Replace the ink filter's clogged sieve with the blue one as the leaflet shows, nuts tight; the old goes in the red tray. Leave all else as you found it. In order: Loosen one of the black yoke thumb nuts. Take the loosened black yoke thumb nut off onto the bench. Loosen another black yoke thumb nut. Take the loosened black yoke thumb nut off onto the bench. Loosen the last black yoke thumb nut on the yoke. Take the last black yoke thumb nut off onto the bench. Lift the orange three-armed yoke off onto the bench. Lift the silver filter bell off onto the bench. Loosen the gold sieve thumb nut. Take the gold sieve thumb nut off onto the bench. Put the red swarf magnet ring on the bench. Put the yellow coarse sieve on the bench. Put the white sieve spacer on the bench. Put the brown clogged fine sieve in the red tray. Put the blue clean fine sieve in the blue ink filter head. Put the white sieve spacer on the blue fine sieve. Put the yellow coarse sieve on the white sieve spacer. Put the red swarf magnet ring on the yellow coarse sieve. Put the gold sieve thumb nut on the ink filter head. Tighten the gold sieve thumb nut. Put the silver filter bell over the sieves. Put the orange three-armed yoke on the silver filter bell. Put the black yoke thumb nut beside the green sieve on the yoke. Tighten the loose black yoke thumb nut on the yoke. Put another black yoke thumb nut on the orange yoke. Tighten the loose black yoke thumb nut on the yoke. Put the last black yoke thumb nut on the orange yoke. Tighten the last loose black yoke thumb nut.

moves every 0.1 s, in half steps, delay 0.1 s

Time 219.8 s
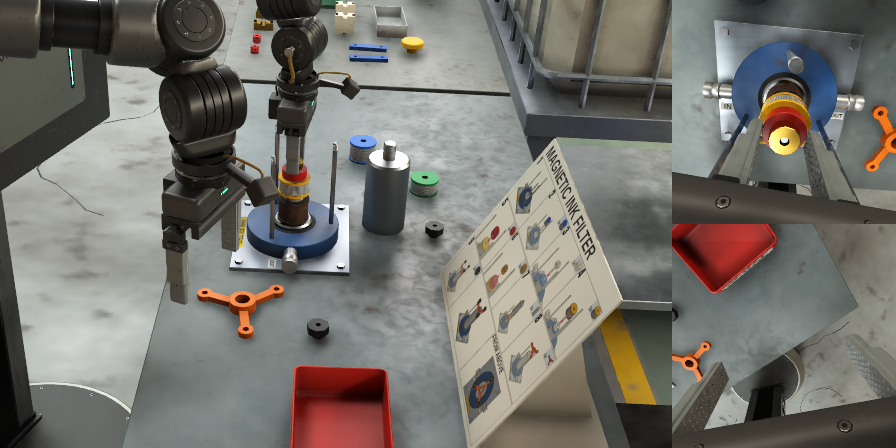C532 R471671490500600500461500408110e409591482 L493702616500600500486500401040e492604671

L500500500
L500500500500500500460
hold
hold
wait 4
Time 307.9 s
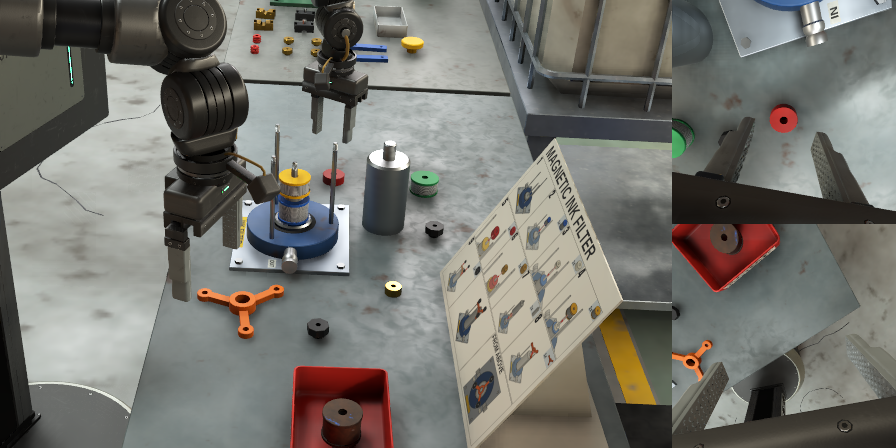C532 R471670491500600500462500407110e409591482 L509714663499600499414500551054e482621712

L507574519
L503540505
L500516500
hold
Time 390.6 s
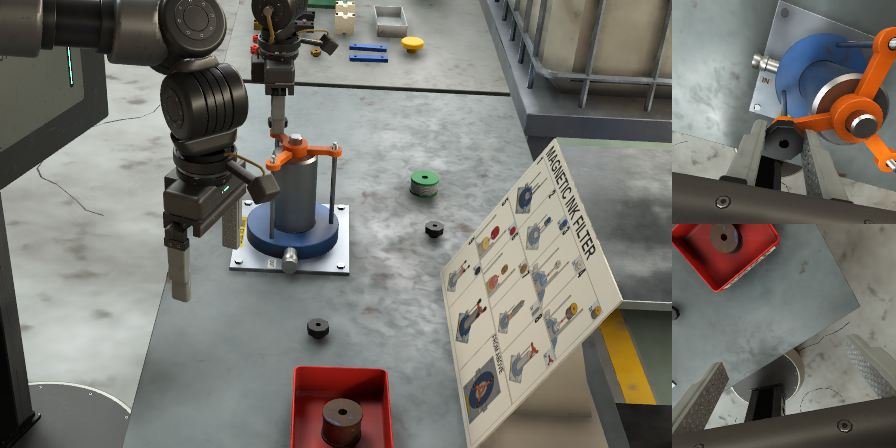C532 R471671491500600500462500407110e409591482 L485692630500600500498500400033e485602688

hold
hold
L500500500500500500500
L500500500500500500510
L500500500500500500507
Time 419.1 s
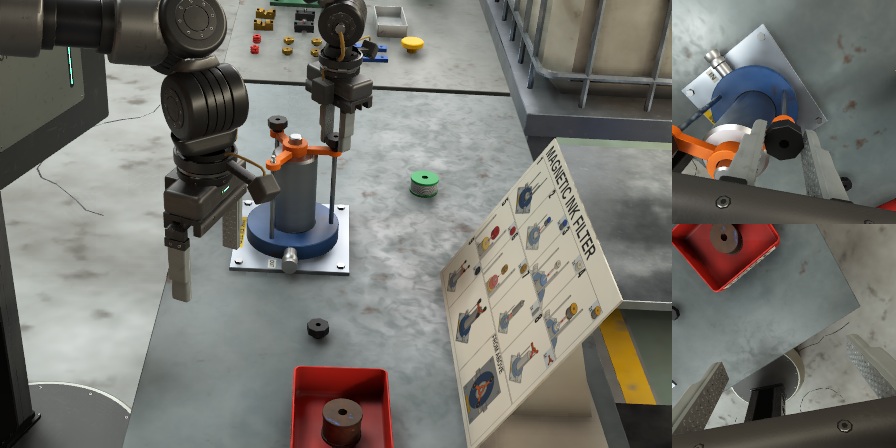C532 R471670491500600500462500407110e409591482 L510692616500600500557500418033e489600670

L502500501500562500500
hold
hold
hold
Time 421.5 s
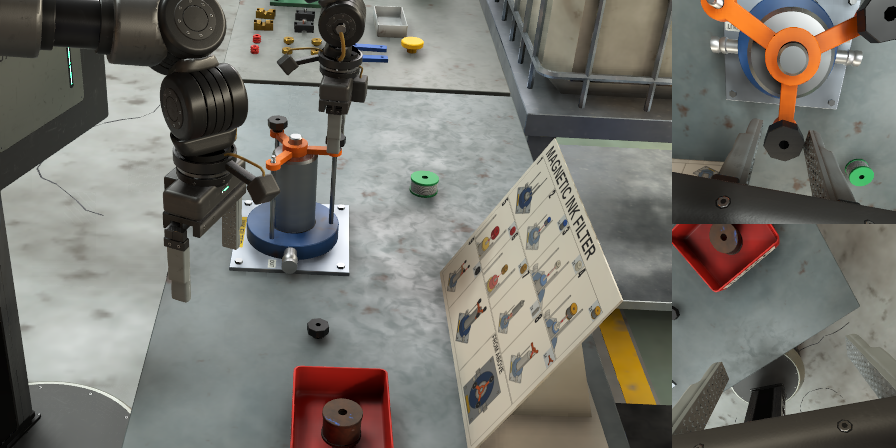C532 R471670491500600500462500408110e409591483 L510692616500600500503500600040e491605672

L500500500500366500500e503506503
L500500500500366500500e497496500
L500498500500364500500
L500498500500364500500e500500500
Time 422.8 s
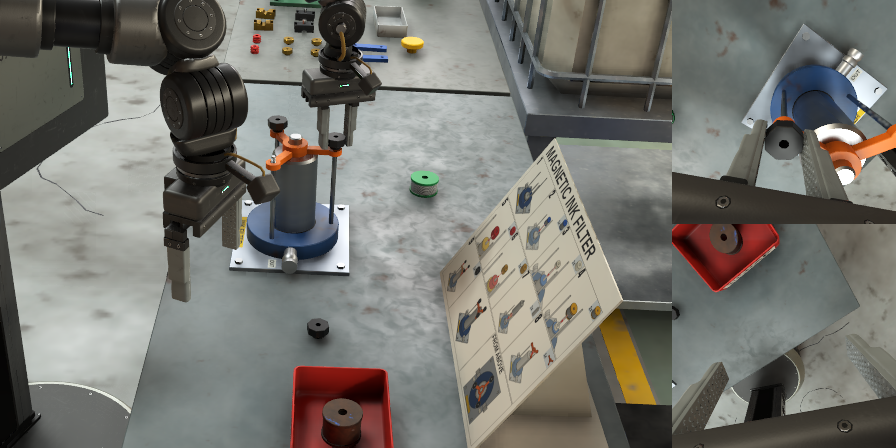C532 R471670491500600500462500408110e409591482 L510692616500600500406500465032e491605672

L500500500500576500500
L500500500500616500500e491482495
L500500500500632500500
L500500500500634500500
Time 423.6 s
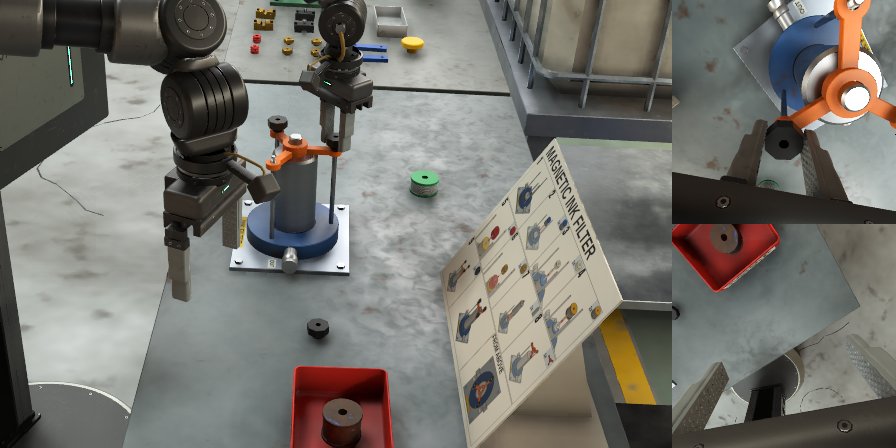C532 R471670491500600500462500407110e409590482 L510692616500600500442500581032e489600670

L500500500500636500500
L500500500500634500500e500502503
L499500502500636500500
L499500502500636500500
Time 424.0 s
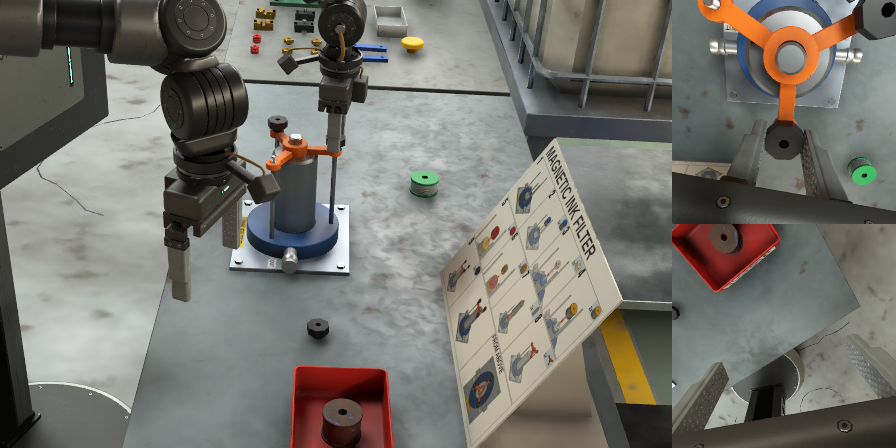C532 R471671491500600500462500407110e409591482 L510692616500600500527500596032e489600670

L499500502500636500500e502502501
L500500500500634500500
L500500500500636500500
L500500500500636500500e500502500
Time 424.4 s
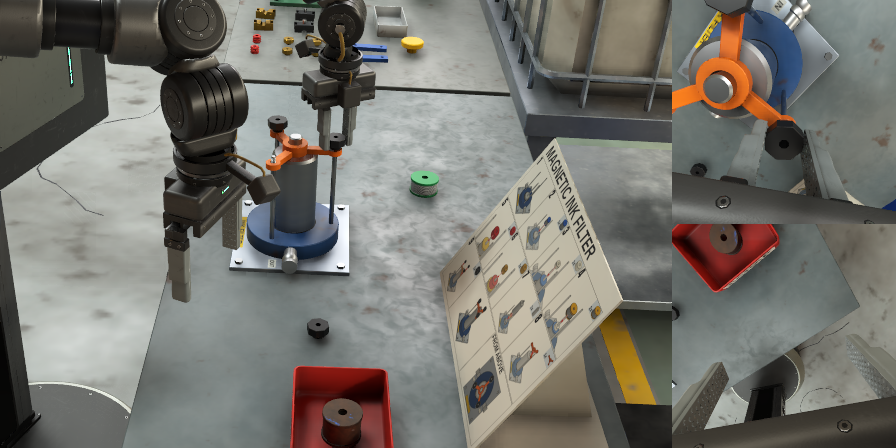C532 R471670491500600500462500408110e409591482 L510692616500600500592500538032e489601671

L500500500500636500500
L500500500500636500500
L500500500500634500500e500500500
L500500500500634500500
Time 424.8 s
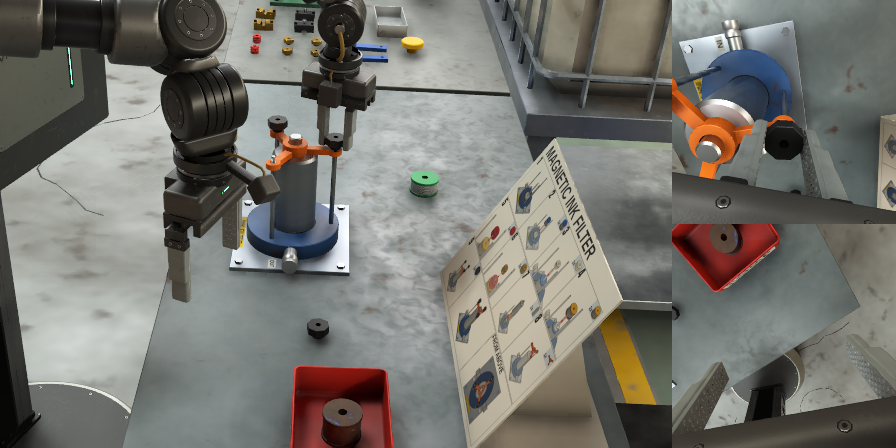C532 R471671491500600500462500407110e409591482 L510692616500600500587500451032e489600670

L500500500500634500500
L500500500500610500500
L500500500500562500500
hold
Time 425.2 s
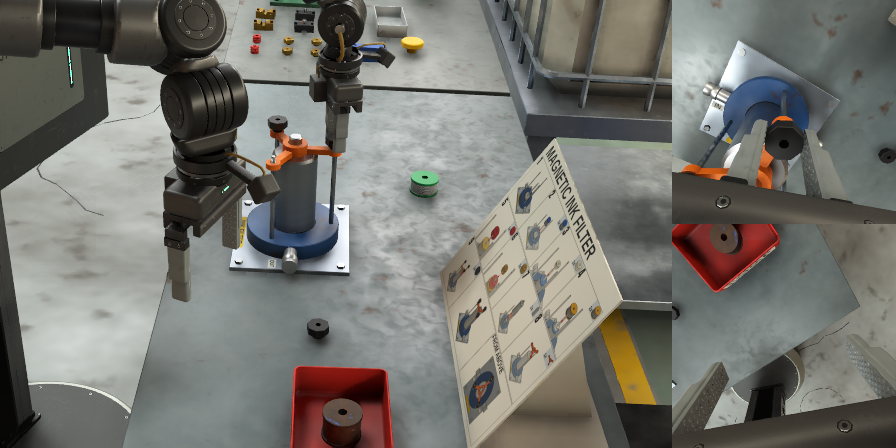C532 R471670491500600500462500407110e409591483 L510692616500600500521500402032e488599670

hold
L500500500500500500500
L500500500500500500510
L500500500500500500507
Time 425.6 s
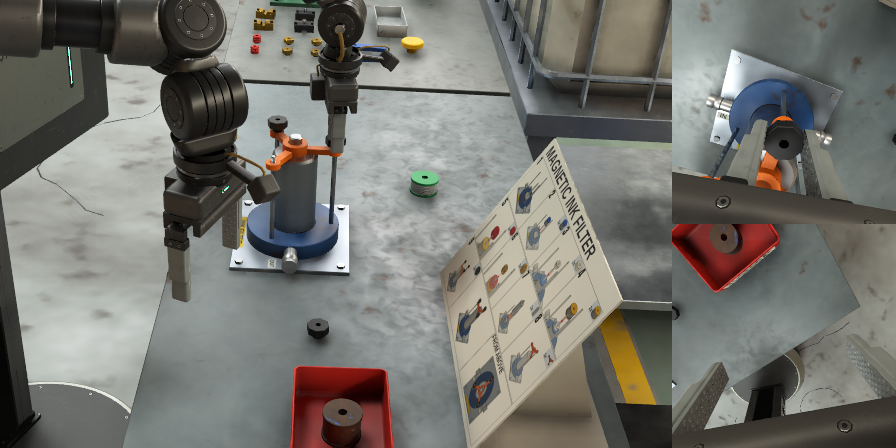C532 R471670491500600500462500407110e409591483 L510692616500600500512500401032e488599670

hold
hold
L499500502500492500500
L499500502500452500500
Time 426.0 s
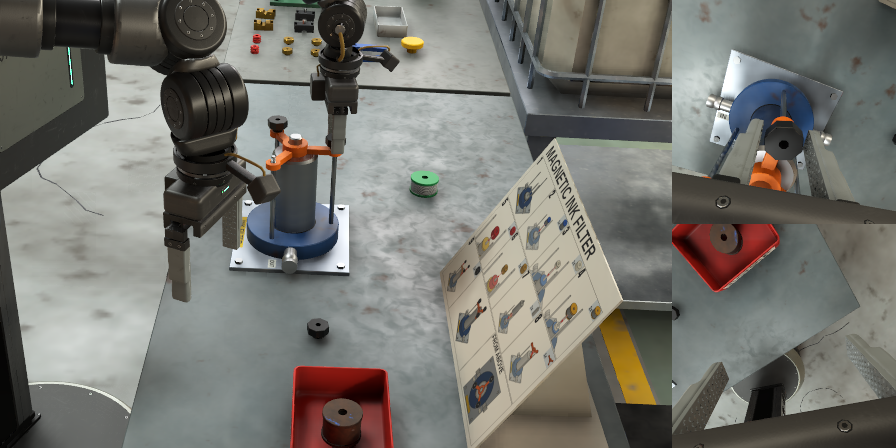C532 R471671491500600500462500407110e409591483 L510692616500600500512500401039e488599670

L500500500500406500500
L500500500500376500500
L500500500500368500500
L500500500500368500500
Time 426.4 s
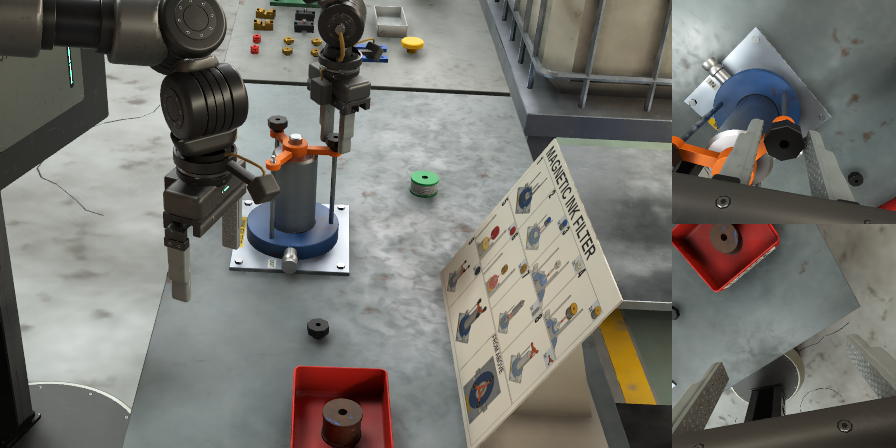C532 R471671491500600500462500407110e409591482 L510692616500600500567500425039e489601671

L500500500500368500500
L500500500500366500500e506512505
L500500500500368500500
L500500500500368500500e500498500
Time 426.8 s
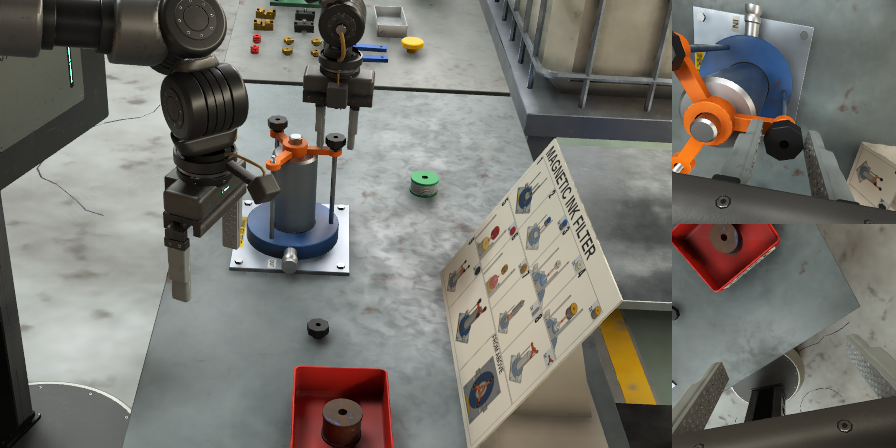C532 R471670491500600500462500407110e409591482 L510692616500600500600500504039e491605672

L500500500500368500500e498496499
L500498500500368500500
L499498502500368500500e502504501
L499500502500368500500e497494497
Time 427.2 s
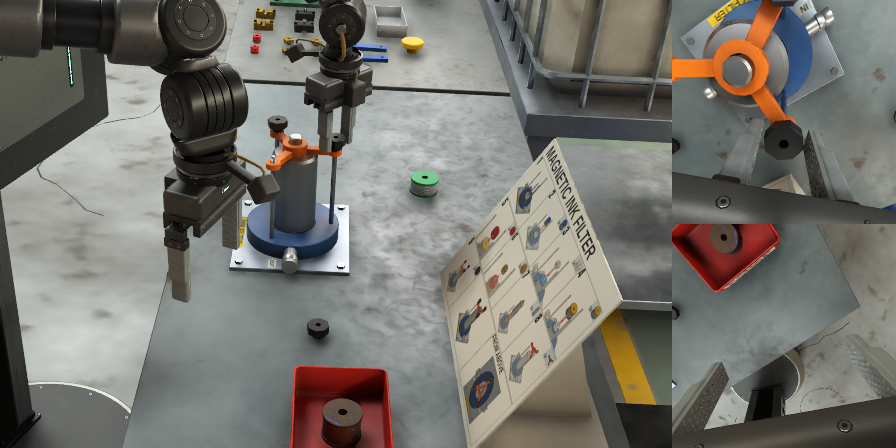C532 R471671491500600500462500407110e409591482 L510692616500600500561500579039e491605672

L500500500500368500500
L498500499500368500500
L500500500500368500500e498498499
L502500501500368500500
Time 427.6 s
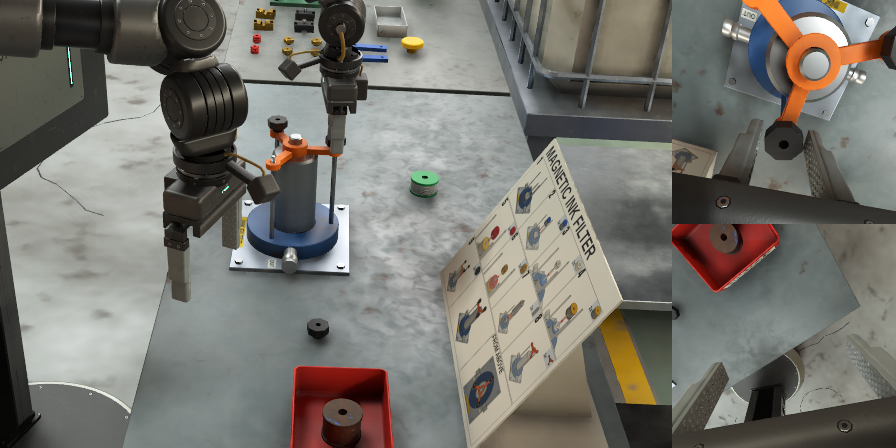C532 R471671491500600500462500407110e409591482 L510692616500600500478500598039e492606673

L500498500500368500500e498496499
L497500500500366500500
L500500500500368500500e497492497
L500500500500368500500
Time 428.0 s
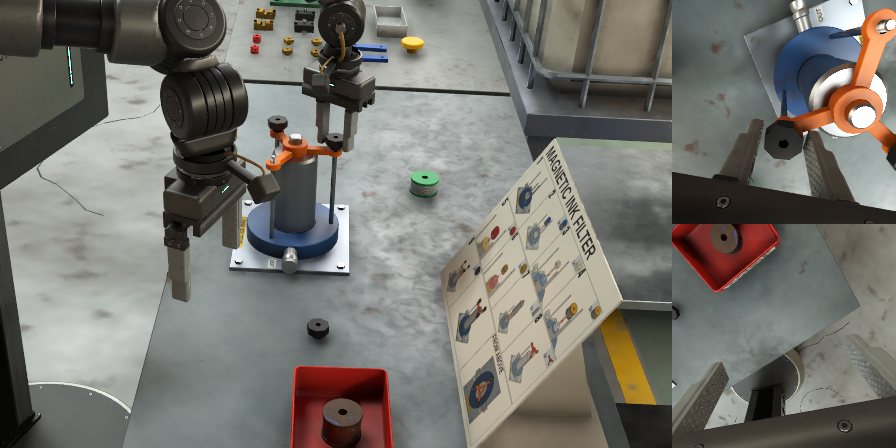C532 R471670491500600500462500407110e409591482 L510692616500600500411500546039e492606673

L500498500500368500500e500500500
L497500500500368500500e498498499
L500500500500368500500e497492497
L500500500500368500500
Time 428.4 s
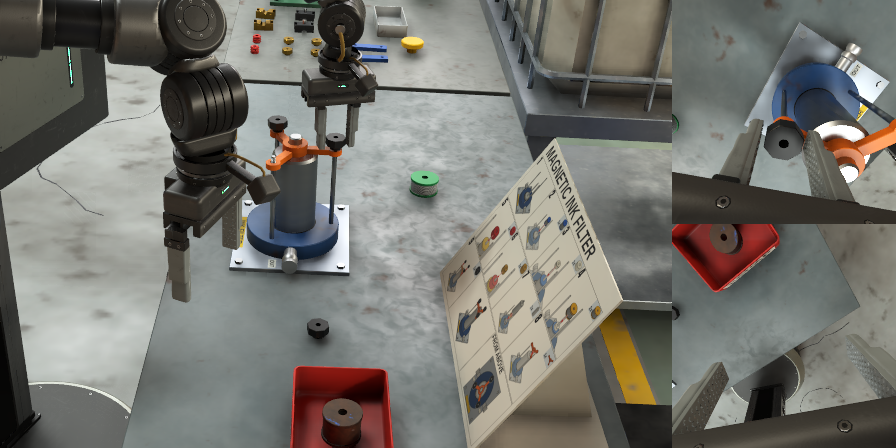C532 R471671491500600500462500407110e409591482 L510692616500600500408500461039e491605672

L500500500500376500500
L500500500500418500500e503508503
L502500501500464500500
hold
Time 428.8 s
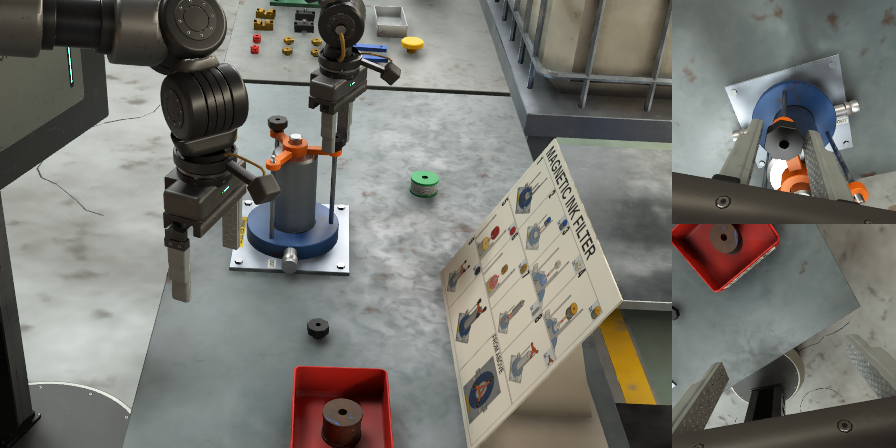C532 R471671491500600500462500407110e409591482 L510692616500600500453500412039e492606672

hold
L500498500500500500461
L500500500
hold
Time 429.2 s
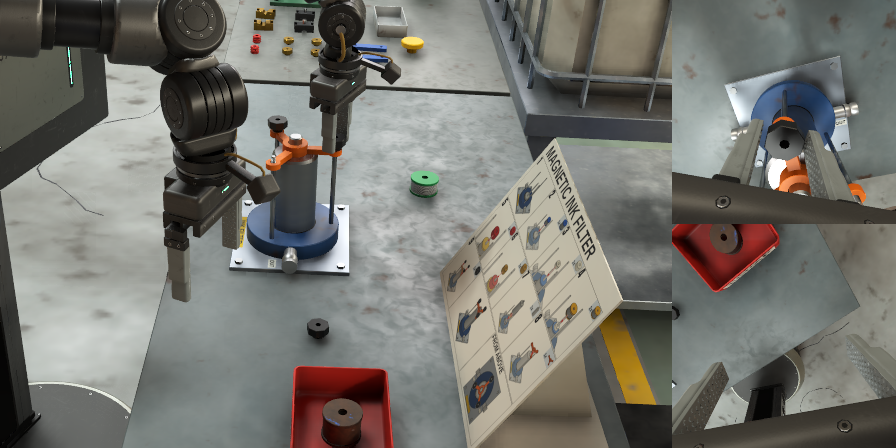C532 R471670491500600500462500408110e409591482 L510692616500600500454500411036e492606672

hold
L500500500500508500500
L500500500500548500500
L500500500500594500500
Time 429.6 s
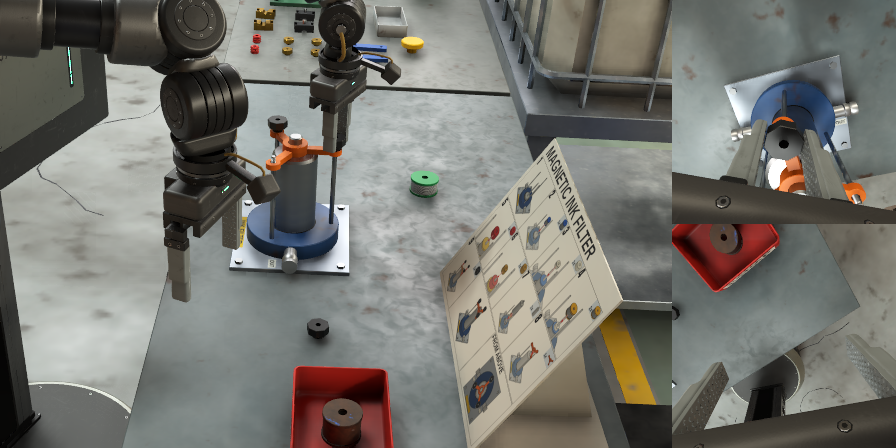C532 R471670491500600500462500407110e409591482 L510692616500600500451500413032e492606672

L500500500500622500500e493484496
L499500502500630500500
L499500502500632500500
L499500502500630500500e491482495
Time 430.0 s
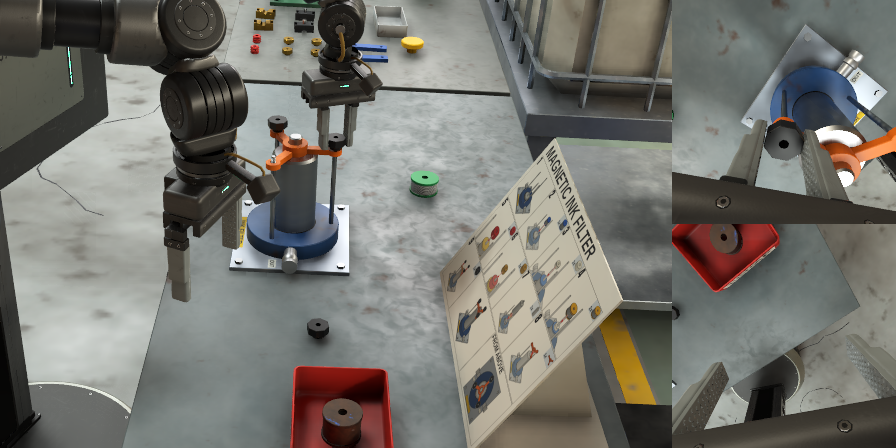C532 R471670491500600500462500407110e409591482 L510692616500600500404500473032e491604672

L500500500500630500500
L500500500500632500500
L500500500500632500500
L500500500500632500500e500500497
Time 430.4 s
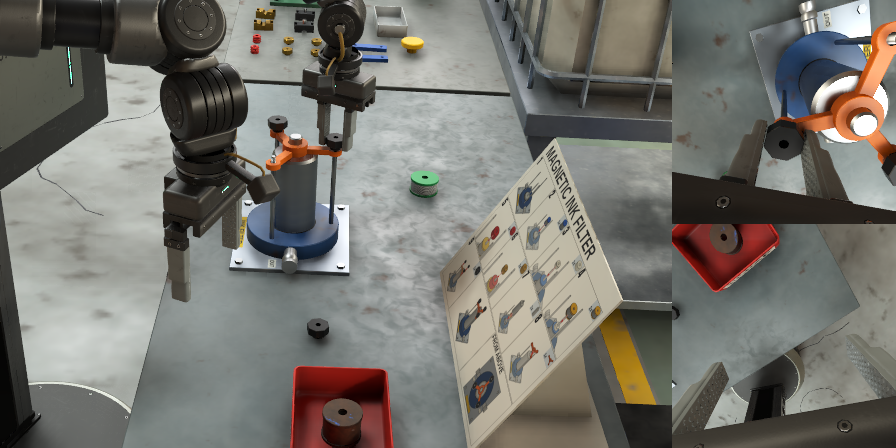C532 R471670491500600500462500407110e409591482 L510692616500600500417500556032e489601671

L500500500500630500500
L500500500500632500500e503504500
L500500500500630500500
L500500500500630500500
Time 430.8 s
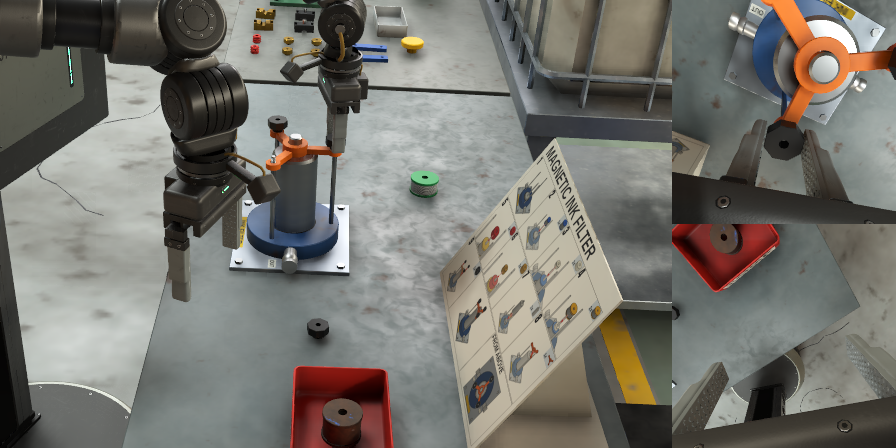C532 R471670491500600500462500407110e409591482 L510692616500600500490500599032e489601671

L500500500501630498500e500500497
L500500500501630498500e503508503
L500500500500630500500
L500500500501632498500
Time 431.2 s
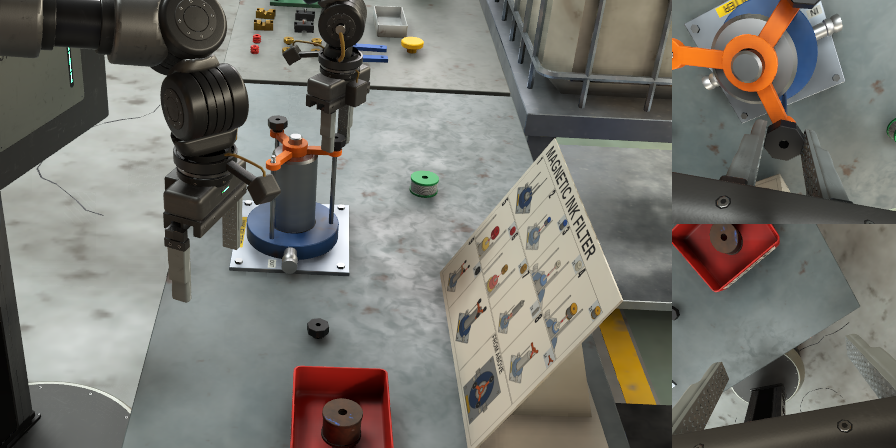C532 R471671491500600500462500407110e409591482 L510692616500600500569500573032e489601671

L500500500501630498500e501500498
L500500500500628500500
L500500500500616500500
L500500500500602500500
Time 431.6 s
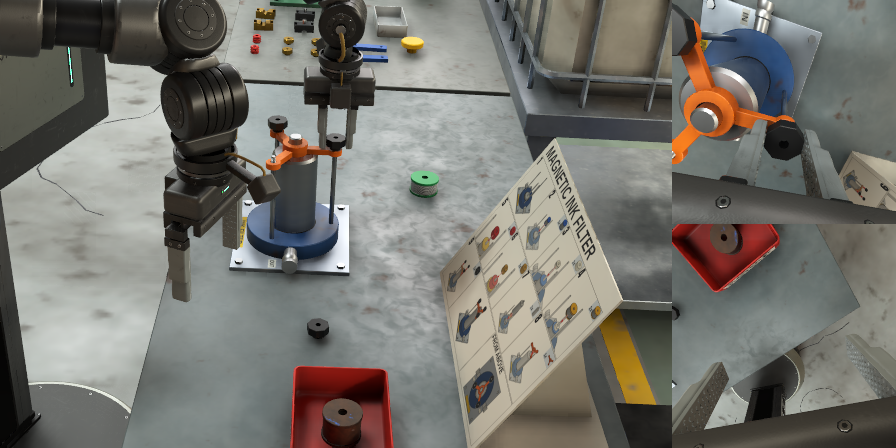C532 R471670491500600500462500407110e409591482 L510692616500600500600500496032e489601671

L500500500500590500500e500502503
L500500500500588500500
L500500500500588500500
L500500500500584500500
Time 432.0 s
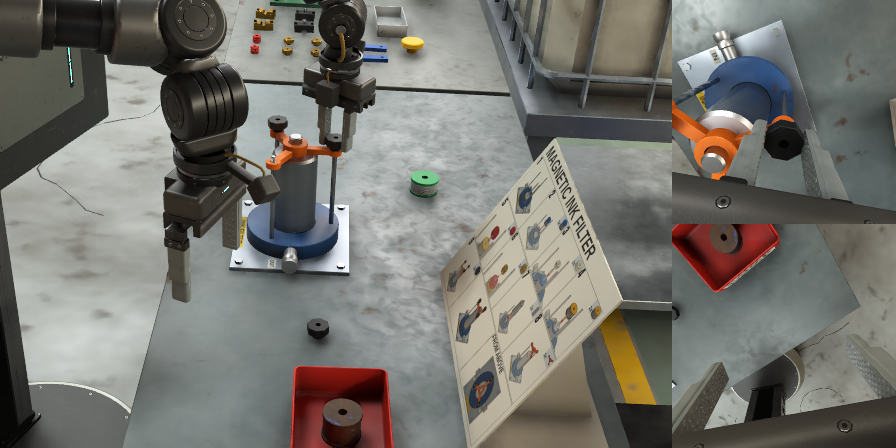C532 R471671491500600500462500407110e409591482 L510692616500600500580500440032e489601671

L500500500500556500500
L500500500500526500500
hold
hold
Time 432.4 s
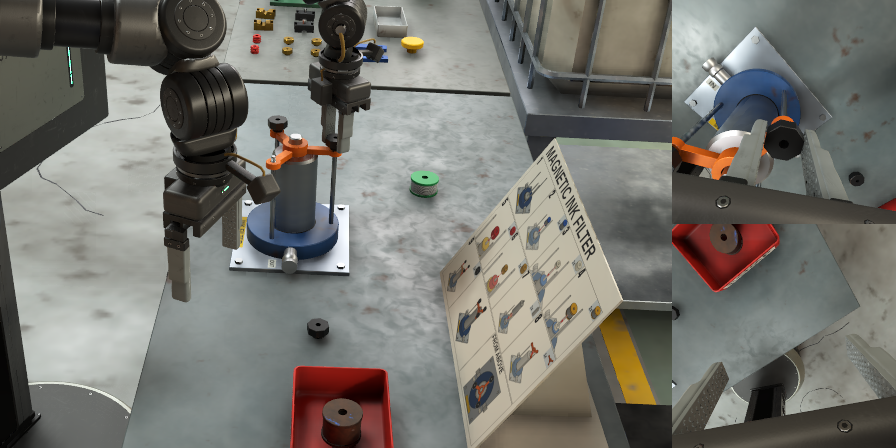C532 R471670491500600500462500407110e409591482 L510692616500600500557500418032e489600670

L500500500500502500512
hold
hold
hold
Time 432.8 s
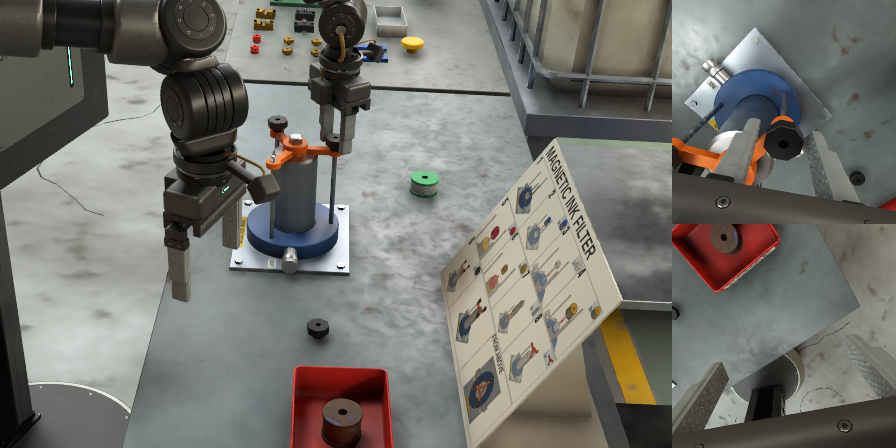C532 R471671491500600500462500407110e409591482 L510692616500600500556500417044e489600670

L499496502
L499476502
L500454497500492500500
L499436480501460498500
L496434456501422498500
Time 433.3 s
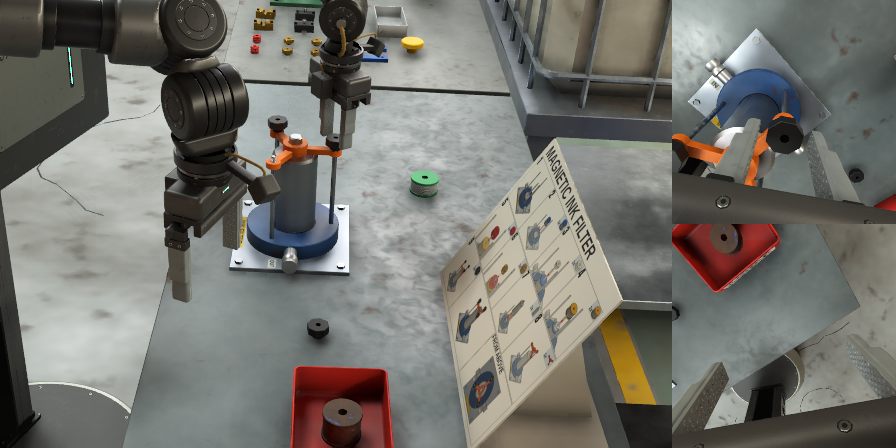C532 R471671491500600500462500407110e409591482 L510688616500600500557500418044e487598671

L495460418500398500500
L493494387500390500500
L490532372500392500500
L492550370500390500500e515546377
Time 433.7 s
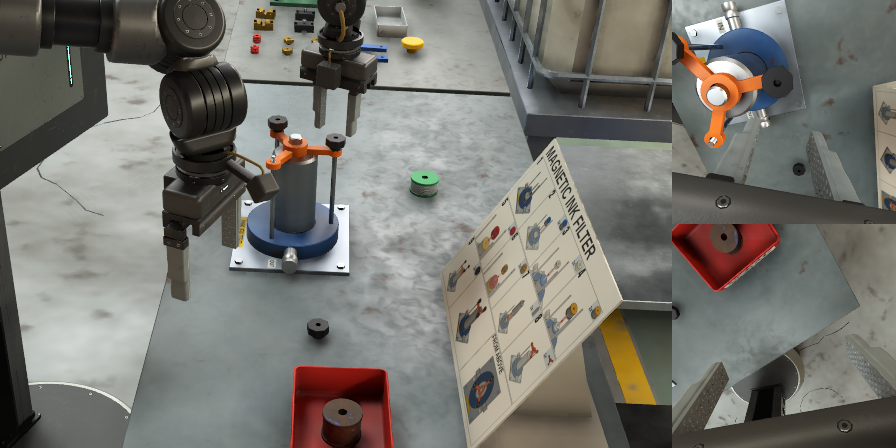C532 R471670491500600500462500408110e409591482 L509680603500600500593500464044e487596659

L492564376498390499500e505546379
L492570381498392499500e499554382
L491578386498392499500
L493584390498392499500
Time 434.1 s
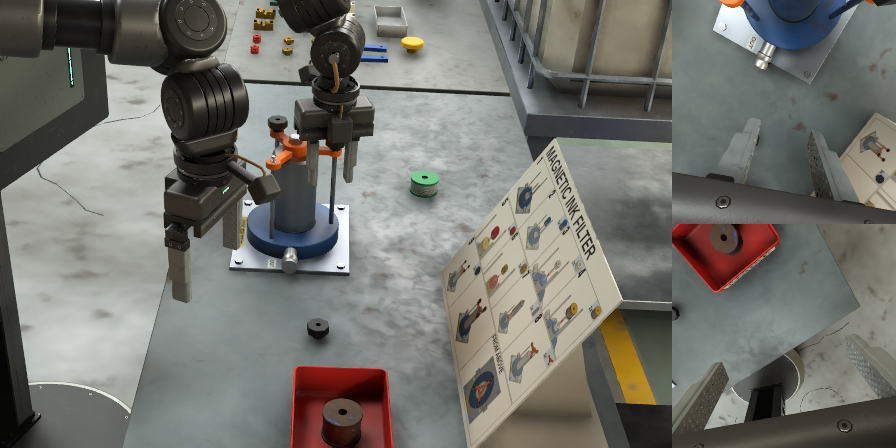C532 R471671491500600500462500407110e409591483 L507691579500600501594500535044e489605635

L492592397498392499500e489586394
L494598404500392497500e478586398
L496604417500392497500e474596405
L497608431498394499500e475602422
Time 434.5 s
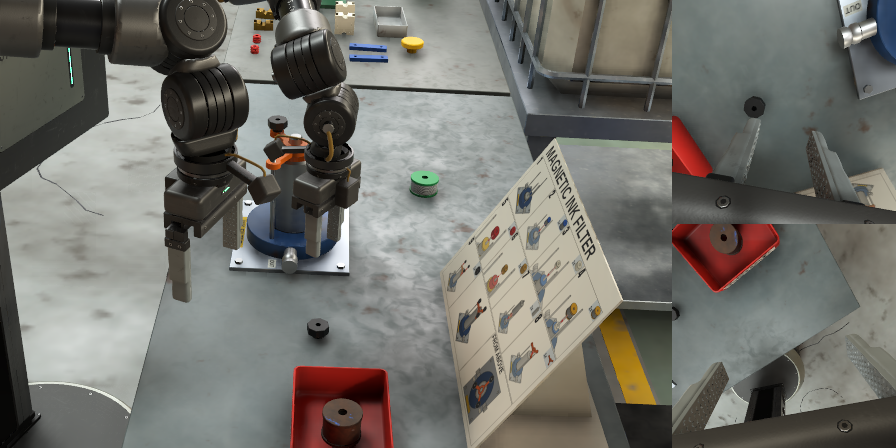C532 R471671491500600500462500407110e409591482 L506708558499600500548500588044e487621615

L499598456498408499500e481596446
L500576479498428499500e491570474
L501542496500458497500e499540492
L500518500498482499500
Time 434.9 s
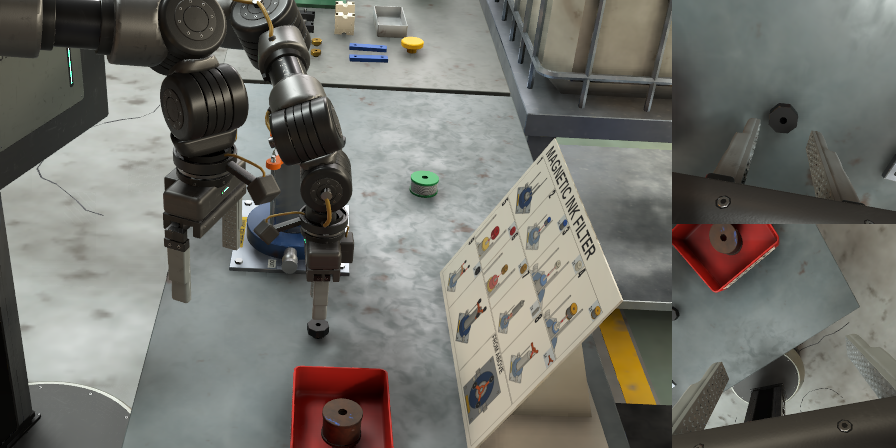C532 R471671490500600500462500407110e409590482 L505726548499600500488500599044e483639603

hold
L502500501500500500500
hold
hold
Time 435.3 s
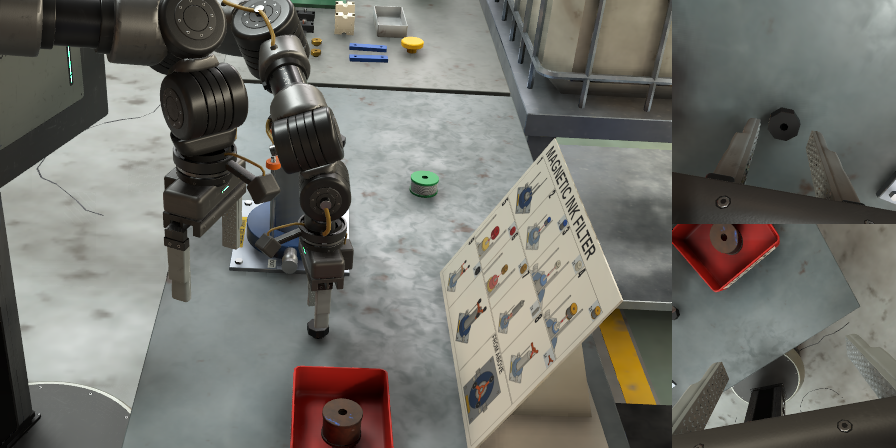C532 R471670491500600500462500407110e409590482 L505728548500600500480500598044e483641603

hold
L500516500
L500534500
L499548502
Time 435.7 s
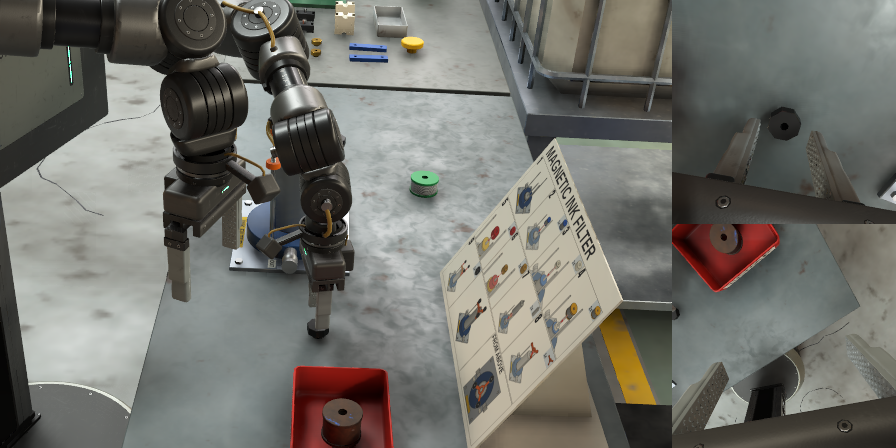C532 R471670491500600500462500407110e409590482 L505730548500600500480500598044e483641602

L500542500
L500528500
L500510500500500500460
L500500500500500500460
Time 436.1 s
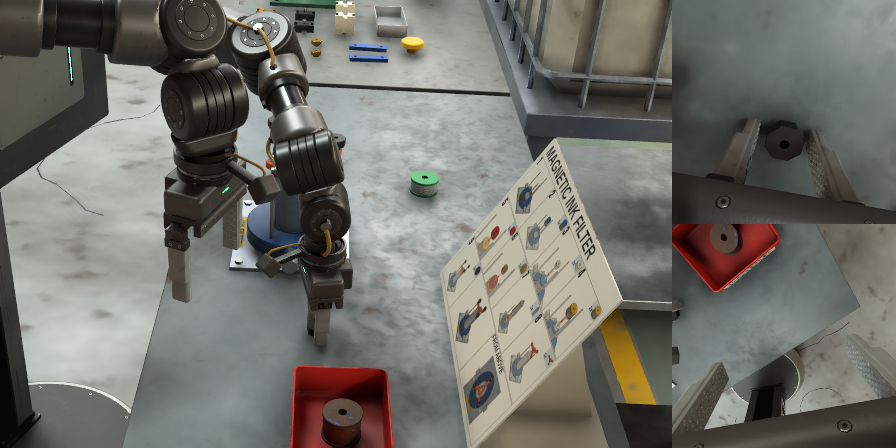C532 R471671491500600500462500407110e409590482 L505737548500600500480500598044e482647601

L500498500500500500460
hold
L502496501500498500500
L499472504500482500500
L498442509498462499500
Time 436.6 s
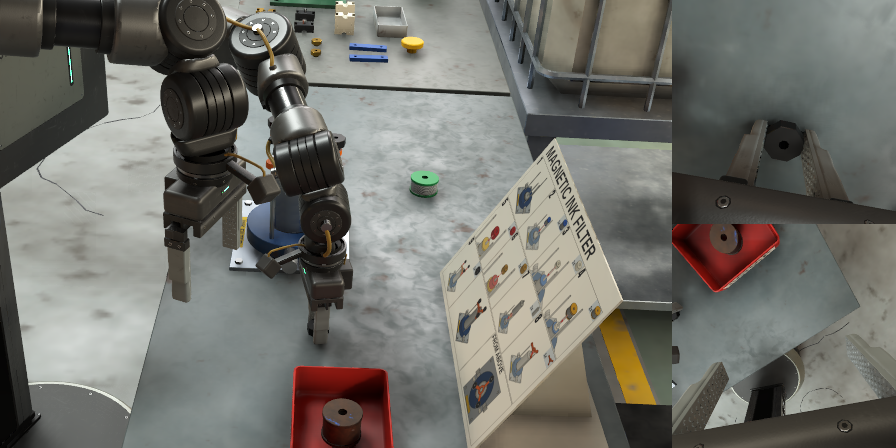C532 R471671491500600500462500407110e409590482 L505737548500600500480500598032e482647601

L490406526498436499500e529428546
L483384546500416500500e531394565
L475372568502404501500e528374583
L467376583500400503500e520372592
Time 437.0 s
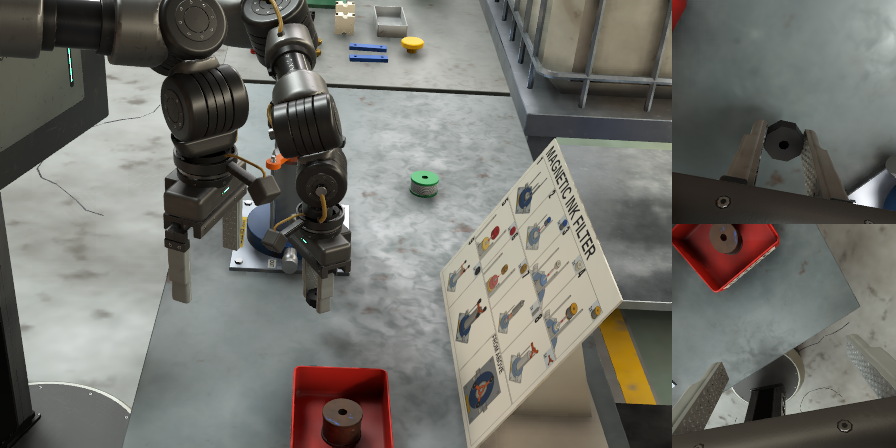C532 R471671491500600500462500408110e409591482 L504722552501600499446501584032e487635609

L462384595500398503500e512378601
L463390600500398503500e502388603
L460396606500398503500e493396608
L457404609500400503500e489412613
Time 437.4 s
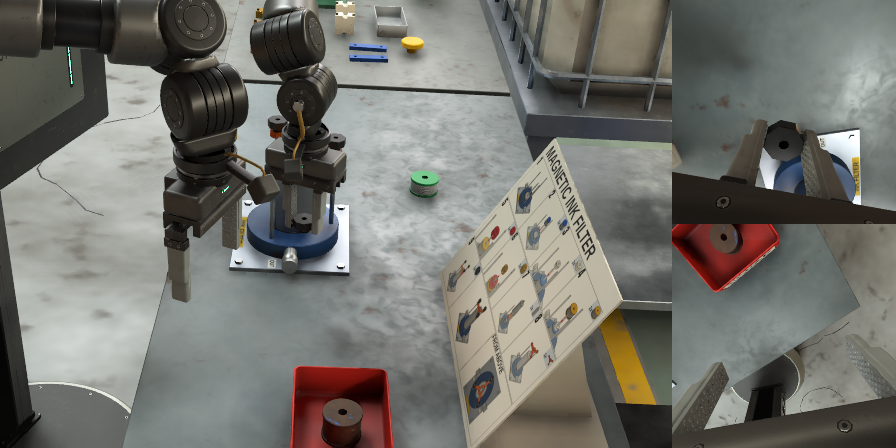C532 R471670491500600500462500408110e409591482 L498699569501600499405501532032e490612628

L454412616502398504500e481416619
L454426619502398504500e481434619
L459460608502398501500e490466603
L467498586502404501500e505500579
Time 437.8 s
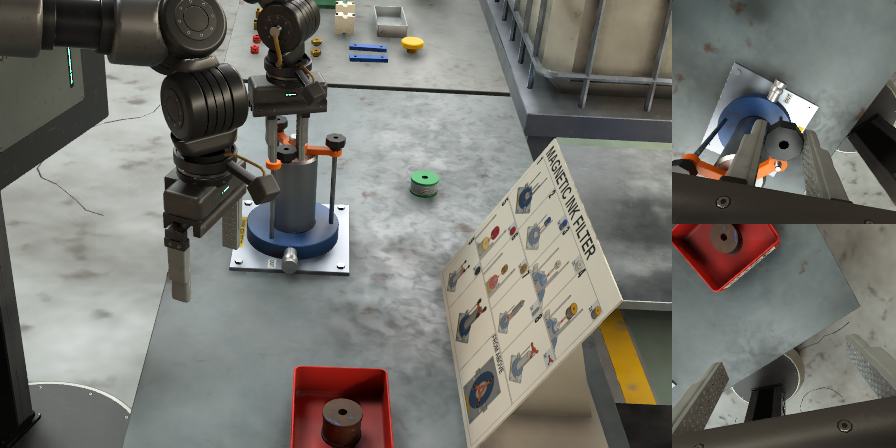C532 R471670491500600500462500408110e409591482 L489682590501600499406500467032e486595651

L482536551502430501500e515524540
L493552520502462504500
L497544503500486503500
hold
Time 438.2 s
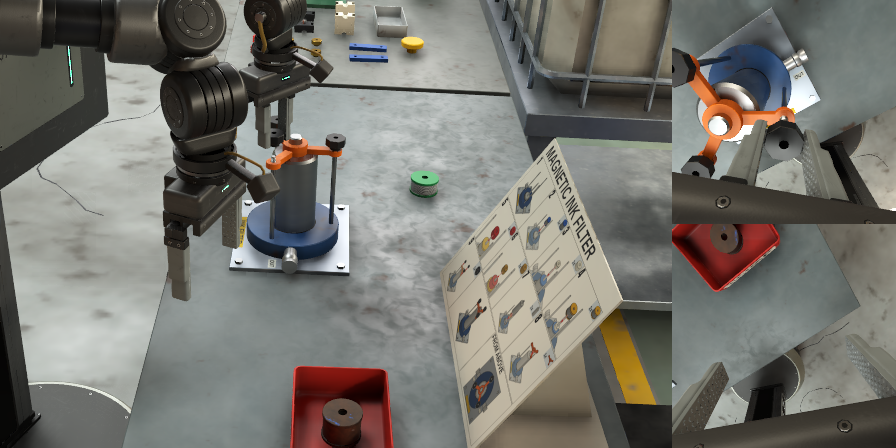C532 R471670491500600500462500407110e409591482 L485686602500600500432500427032e488598661

hold
hold
hold
L500512500500494500500
